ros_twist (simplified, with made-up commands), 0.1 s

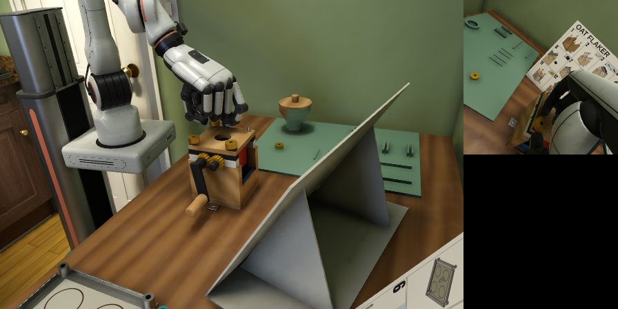R 503 -256 144, 0 0 -100, 99 -16 0, 20, tips 25 37 155, 24 96 157, 9 61 98, -14 58 85, -31 57 78. Base. Camera 763 -973 463, -26 85 -46, 96 27 -6

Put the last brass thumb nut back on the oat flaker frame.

twist: {linear: {x: 0.000, y: 0.000, z: 0.000}, angular: {x: 0.00, y: 0.00, z: 0.00}}
gripper: {position: 0.020}
thumb: {thumb_x: 0.000, thumb_y: 0.000, thumb_z: 0.000}
index: {index_x: 0.000, index_y: 0.000, index_z: 0.000}
middle: {middle_x: -0.005, middle_y: 0.001, middle_z: 0.015}
ring: {ring_x: 0.000, ring_y: 0.000, ring_z: 0.000}
little: {little_x: 0.003, little_y: -0.014, little_z: 0.022}
cmd_vel: {linear: {x: 0.000, y: 0.000}, angular: {z: 0.00}}
